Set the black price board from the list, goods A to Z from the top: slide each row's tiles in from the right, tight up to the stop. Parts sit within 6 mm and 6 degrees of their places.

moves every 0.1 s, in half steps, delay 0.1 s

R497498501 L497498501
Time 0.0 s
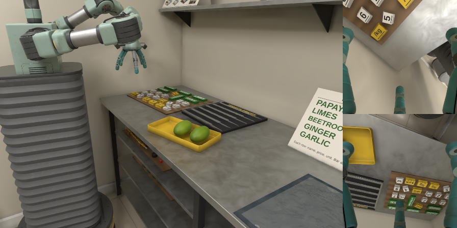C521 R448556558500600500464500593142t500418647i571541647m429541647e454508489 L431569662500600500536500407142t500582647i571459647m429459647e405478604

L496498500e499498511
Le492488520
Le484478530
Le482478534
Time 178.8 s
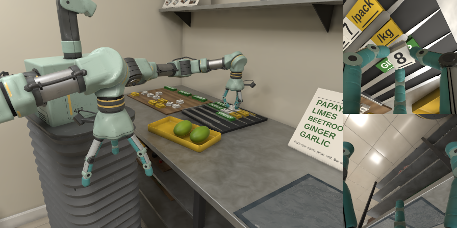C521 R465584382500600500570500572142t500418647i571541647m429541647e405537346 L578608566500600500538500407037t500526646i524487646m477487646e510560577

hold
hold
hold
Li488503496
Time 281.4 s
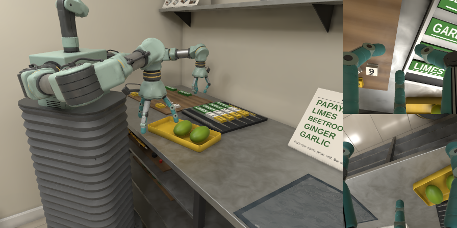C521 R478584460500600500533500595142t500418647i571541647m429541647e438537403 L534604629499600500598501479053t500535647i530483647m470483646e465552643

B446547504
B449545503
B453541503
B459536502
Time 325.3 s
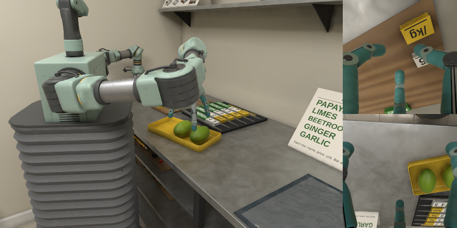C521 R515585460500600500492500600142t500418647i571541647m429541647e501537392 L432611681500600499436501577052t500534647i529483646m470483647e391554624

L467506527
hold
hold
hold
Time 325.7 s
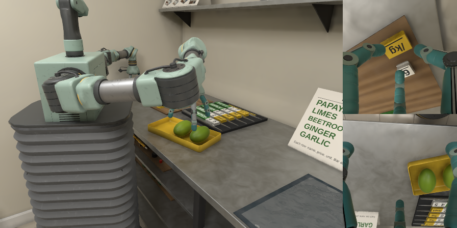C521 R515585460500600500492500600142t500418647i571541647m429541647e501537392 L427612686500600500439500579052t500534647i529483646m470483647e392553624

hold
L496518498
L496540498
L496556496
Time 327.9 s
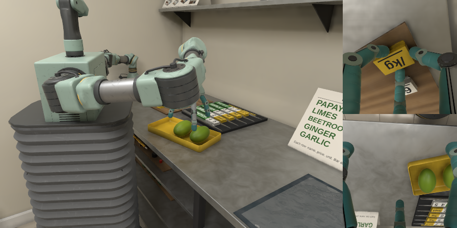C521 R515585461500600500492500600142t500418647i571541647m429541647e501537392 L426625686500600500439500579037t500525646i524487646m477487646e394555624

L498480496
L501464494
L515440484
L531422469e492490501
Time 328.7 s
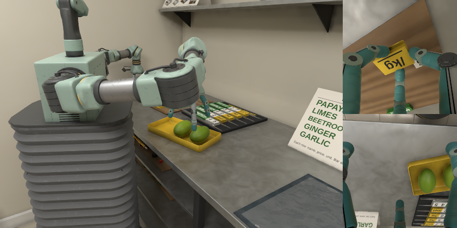C521 R515584460500600500492500600142t500418647i571541647m429541647e501537392 L439607674500600501440499580037t500525646i524487646m477487646e389553623

L603466383498502500500e524498504
L603474381e537498506
L601478380498502500500
L601482380
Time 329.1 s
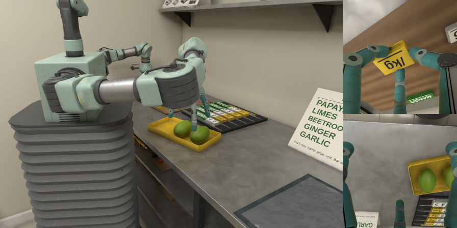C521 R515585460500600500492500600142t500418647i571541647m429541647e501537392 L455603656499600501440499580037t500525646i524487646m477487646e391553624

L601484380498502500500
L601488380498504498500
L601490380
L598492378
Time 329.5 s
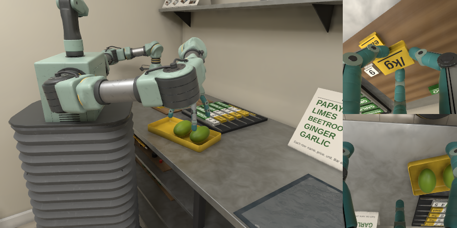C521 R515585460500600500492500600142t500418647i571541647m429541647e501537392 L475601633499600500442500581037t500525646i524487646m477487646e405551625

L600494378500502500500
L598496378
L600498378e617484482
L599498380498502498500e622482474
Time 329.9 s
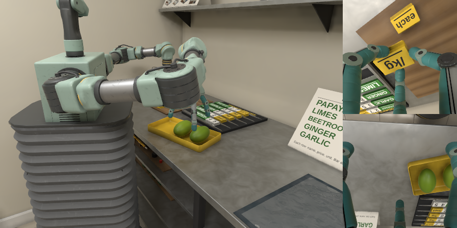C521 R515585460500600500492500600142t500418647i571541647m429541647e501537392 L493600611499600501442499582037t500525646i524487646m477487646e424548624

L599500380500504498500
L597500380
L598502376
L598504378498502498500
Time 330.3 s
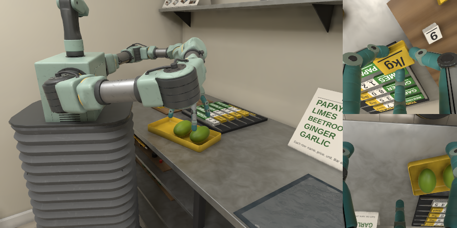C521 R515585460500600500492500600142t500418647i571541647m429541647e501537392 L511601590499600501444499583037t500525646i524487646m477487646e446546617

L598506378
L596506378
L596506376500502500500
L594508376
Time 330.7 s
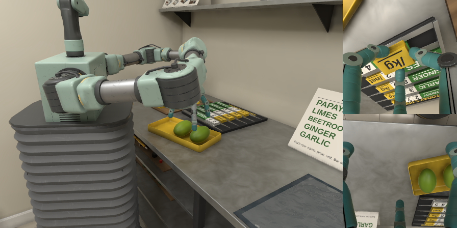C521 R515585460500600500492500600142t500418647i571541647m429541647e501537392 L528603569499600500445500583037t500524646i524487646m477487646e467547604

L594512376500504498500i488505496
L594512378
L594514378
L594516376500502498500
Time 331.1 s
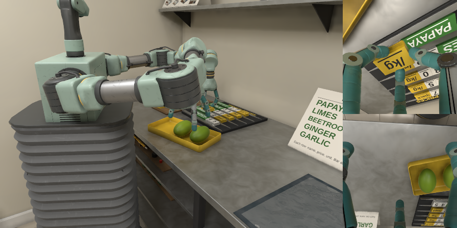C521 R515585460500600500492500600142t500418647i571541647m429541647e501537392 L543605550499600500446500584036t500524646i524486646m477487646e481548590

L592520376
L587524379
L568526399502502498500
L547526423
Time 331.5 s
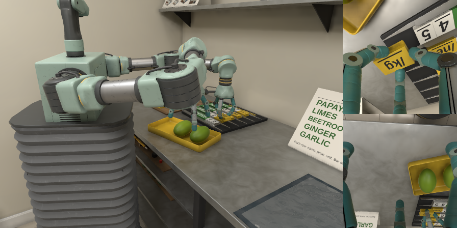C521 R515585460500600500492500600142t500418647i571541647m429541647e501537392 L561610527499600500447500585036t500524646i524486646m477487646e497550557

L522518458
hold
hold
Lt500493498m512505496
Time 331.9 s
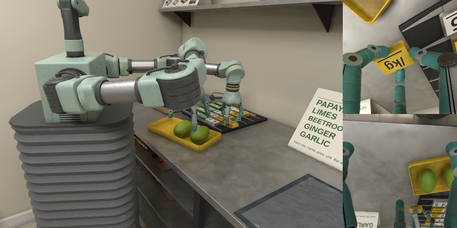C521 R515585460500600500492500600142t500418647i571541647m429541647e501537392 L565612521500600500447499585036t500524646i524486646m477487646e499552548

hold
hold
hold
hold
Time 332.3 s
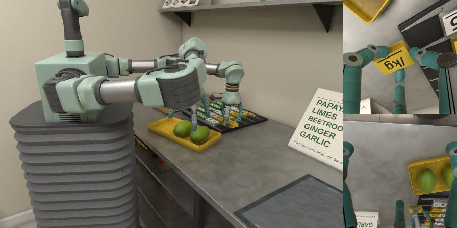C521 R515585460500600500492500600142t500418647i571541647m429541647e501537392 L565612521500600500447500585037t500524646i524486646m477487646e499552548

L494496503
hold
hold
hold
L496518504
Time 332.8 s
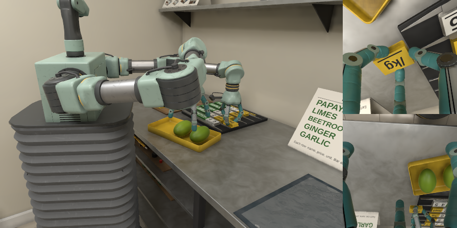C521 R515585460500600500492500600142t500418647i571541647m429541647e501537392 L565612521500600500447500585037t500524646i524486646m477487646e499552549

L495536509
L493550513
L493544513
L491532511
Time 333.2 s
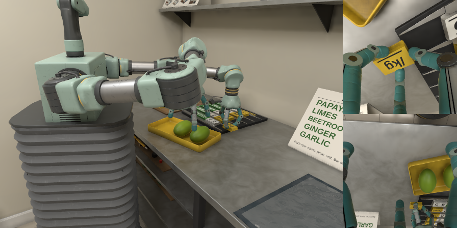C521 R515585460500600500492500600142t500418647i571541647m429541647e501537392 L565620523500600500447500585037t500524646i524486646m477487646e499556550

L489518513
L482508522
L477500530
L472498537
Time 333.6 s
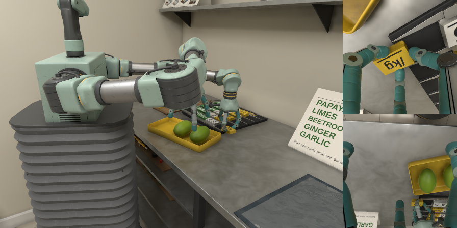C521 R515585460500600500492500600142t500418647i571541647m429541647e501537392 L563623526500600500447500585037t500524646i524486646m477487646e497558555

L473498537498500500500
L480498526
hold
hold
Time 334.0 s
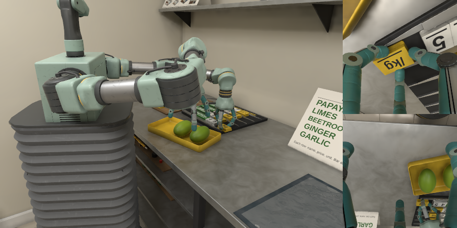C521 R515585460500600500492500600142t500418647i571541647m429541647e501537392 L559622531500600500447500585036t500524646i524486646m477486646e495558562

hold
L498498498502500500500t500495498i491504497m509504497
L498498498504500500500t500498499i497501499m503501499
L498496496t500501500i501500500m499499500
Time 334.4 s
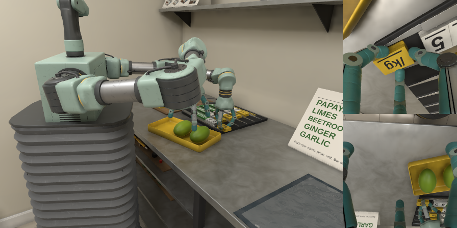C521 R515585460500600500492500600142t500418647i571541647m429541647e501537392 L560622531500600500447500585037t500524646i524486646m477486646e495558562

L498494496506498497500t500502500i502499500m498499500
L497490494515498492500t500503500i503498500m497498500
L497486490525500486500t500504500i504497500m497498500
L501482474536500480500t500508500i507495500m495496500
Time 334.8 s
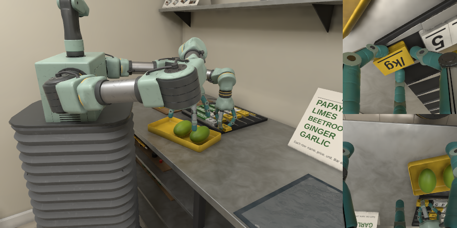C521 R515585460500600500492500600142t500418647i571541647m429541647e501537392 L560622531502600506446496584042t500527646i526485646m474485647e496557561

L510482457540500478500i505497500m496498500
L520486442532500483500i502499500
L529492445
L533498469
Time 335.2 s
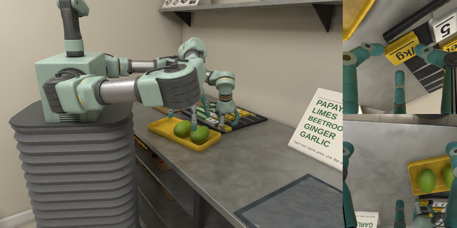C521 R515585460500600500492500600142t500418647i571541647m429541647e501537392 L563619524514595526446485583054t500534646i531482646m470483647e498554553

L536498498
L530500523
L519502534
L497502547
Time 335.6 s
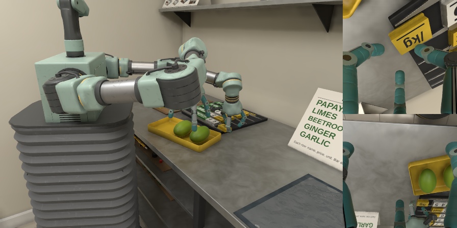C521 R515585460500600500492500600142t500418647i571541647m429541647e501537392 L569620523514595527445484582054t500535646i531482646m470483647e500554543

L477500555
L462498562
L458498562
L458498564
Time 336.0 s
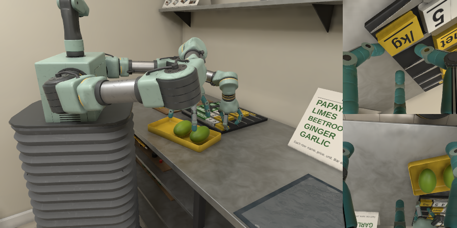C521 R515585460500600500492500600142t500418647i571541647m429541647e501537392 L565620534514595527446484582054t500535646i531482646m470483647e497554556

L460498564
L460496562
L460496558
L468496545
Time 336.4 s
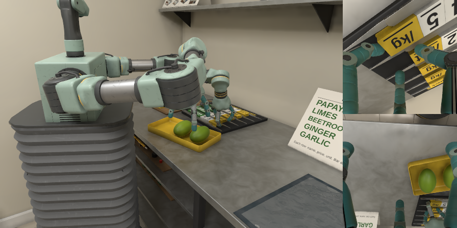C521 R515585460500600500492500600142t500418647i571541647m429541647e501537392 L558620545514595527446485582054t500535646i531482646m470483647e493553570

L479498528
hold
L496496502
L502492496i500503500
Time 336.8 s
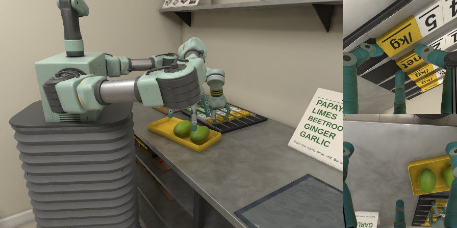C521 R515585460500600500492500600142t500418647i571541647m429541647e501537392 L556620548514595527446485582055t500535646i530480646m470483647e491553574

L503484490
L498464482492500505500
L491442475483500510500
L485420471471500515500
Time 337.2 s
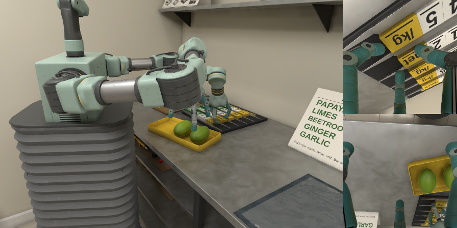C521 R515585460500600500492500600142t500418647i571541647m429541647e501537392 L556615546512596524446486583054t500535646i531483646m470483647e492550573

L481408470468500517500i500499500
L481414472466500517500
L483428474471502515500
L488458481481500510500
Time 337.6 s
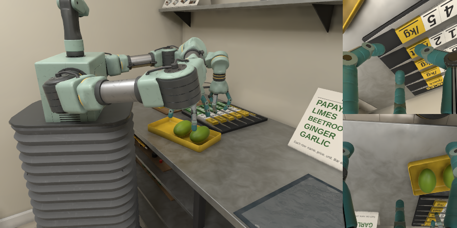C521 R515585460500600500492500600142t500418647i571541647m429541647e501537392 L553601540502600504447497584054t500535646i530482646m470483647e491544573

L495478490490500505500
hold
hold
L496498498
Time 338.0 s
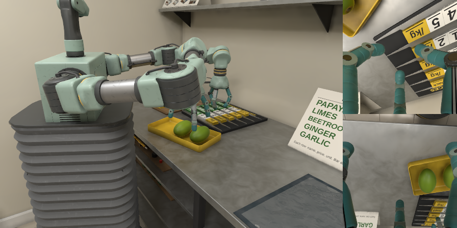C521 R515585460500600500492500600142t500418647i571541647m429541647e501537392 L553599539499600500447500585054t500535646i531482646m470483647e491543573

L496494498t500505500i504498500m496498500
L494474501t500513500i511494500m489493500
L494446501t500521500i518490500m482490500
L488412499t500525500i522487500m478487500
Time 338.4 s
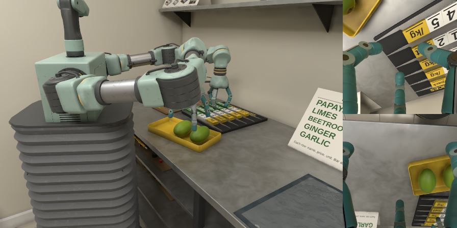C521 R515585460500600500492500600142t500418647i571541647m429541647e501537392 L553597539499600500447500585069t500543646i537479647m463479647e491542573

L482386498t500525500i524486500m476486500
L470374497t500526500i524486500m476486500
L460372498500500498500t500518500m483490499
L447380497t500509500
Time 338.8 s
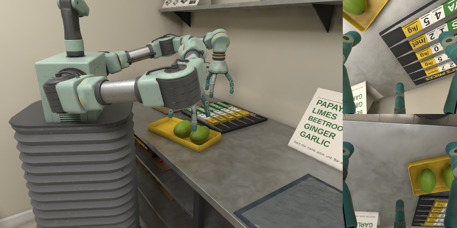C521 R515585460500600500492500600142t500418647i571541647m429541647e501537392 L549575539500600500447500585142t500579647i569460647m431460647e488528573

L440386498t500503500
L442408500
L452434499
L470464499
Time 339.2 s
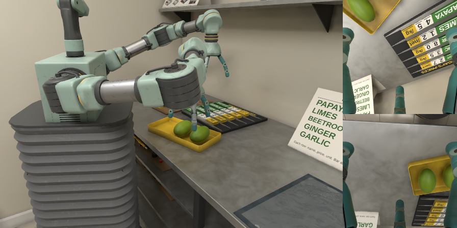C521 R515584460500600500492500600142t500418647i571541647m429541647e501537392 L539558538501600500447500585142t500582647i571459647m429459647e482517577

hold
hold
hold
hold
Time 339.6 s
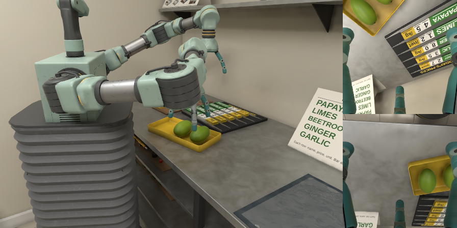C521 R515585460500600500492500600142t500418647i571541647m429541647e501537392 L538557538500600500447500585142t500582647i571459647m429459647e481516577

hold
hold
hold
hold
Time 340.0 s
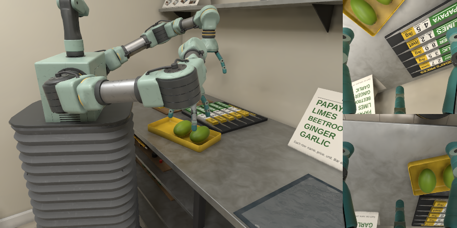C521 R515585460500600500492500600142t500418647i571541647m429541647e501537392 L538557538500600500447500585142t500582647i571459647m429459647e481516577

hold
hold
hold
hold
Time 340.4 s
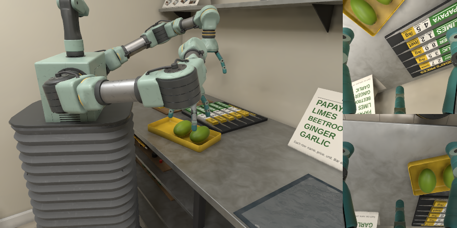C521 R515585460500600500492500600142t500418647i571541647m429541647e501537392 L538557538500600500447500585142t500582647i571459647m429459647e481516577

done
